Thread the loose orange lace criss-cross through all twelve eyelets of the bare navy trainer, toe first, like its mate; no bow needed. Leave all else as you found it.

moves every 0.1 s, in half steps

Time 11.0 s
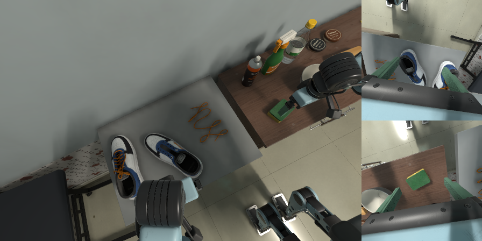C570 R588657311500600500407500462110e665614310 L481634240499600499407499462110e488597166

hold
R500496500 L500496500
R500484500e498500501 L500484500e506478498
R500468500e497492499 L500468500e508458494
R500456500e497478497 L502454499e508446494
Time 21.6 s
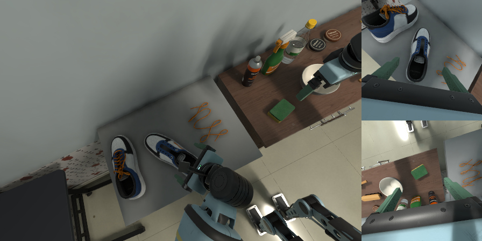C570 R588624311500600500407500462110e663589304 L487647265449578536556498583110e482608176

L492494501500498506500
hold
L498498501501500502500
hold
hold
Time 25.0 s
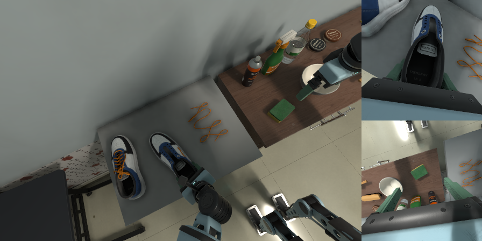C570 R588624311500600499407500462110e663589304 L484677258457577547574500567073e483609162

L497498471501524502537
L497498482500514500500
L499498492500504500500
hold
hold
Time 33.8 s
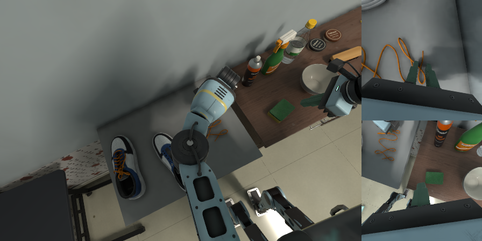C570 R586640307468592522557500582000e679601305 L499684331452587496493500600019e491616267

L494506501502514495500
L498506501500512496500
L500508500
L500510500499502498500
L500500500500500500500
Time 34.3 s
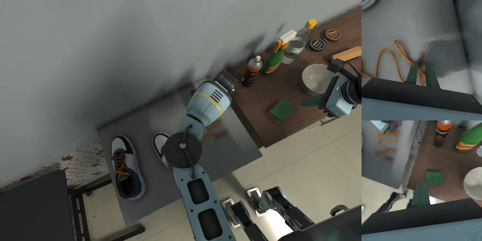C570 R586640307468592522557500582000e679601305 L498685331454589501501500600020e488616266

hold
hold
hold
hold
hold
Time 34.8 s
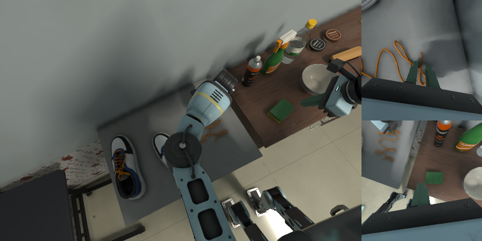C570 R586640307468592522557500582000e679601305 L498685331454589501501500600019e488616266

L500502500
L502504499499500498500
L502508499
L502510499
L500500500
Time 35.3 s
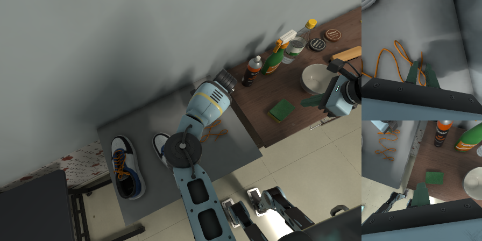C570 R586640307468592522557500582000e679601305 L498685331454589500501500600019e488616266

hold
hold
hold
hold
hold
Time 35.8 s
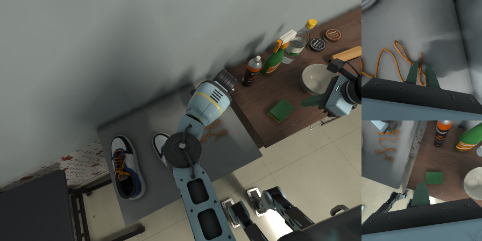C570 R586640307468592522557500582000e679601305 L498685331455589500501500600019e488616266

L502500499500500500493
L504498498500500500487
L504498498
L502500499502500499497
L500500500
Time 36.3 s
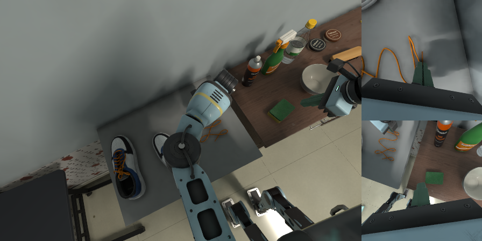C570 R586640307468592522557500582000e679601305 L499685331455589501501500600001e487616265

L500500500500500500505
hold
hold
hold
hold
